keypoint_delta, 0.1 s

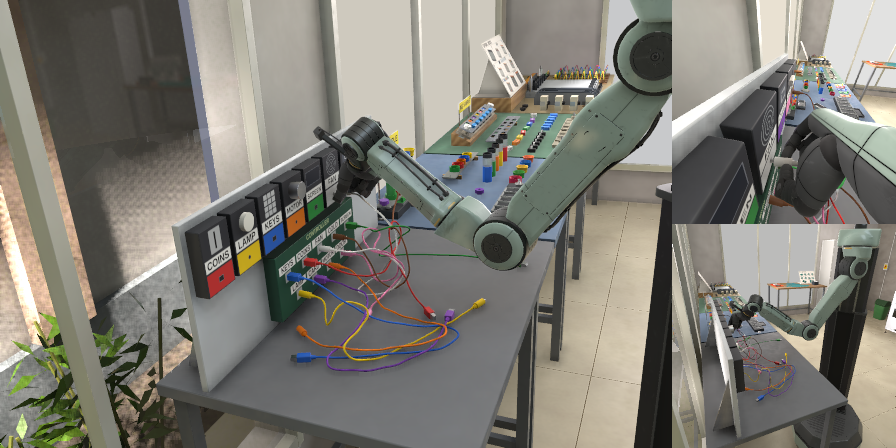R -25 492 1423, -46 85 28, 52 0 86, 0, tips 19 42 127, 25 67 130, 8 54 75, -14 51 67. Base. Camera 1550, -3 36 93, 100 8 0

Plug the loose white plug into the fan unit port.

R492503501497496502497496502t507522488i504477485m500500500r500500500 B500500500
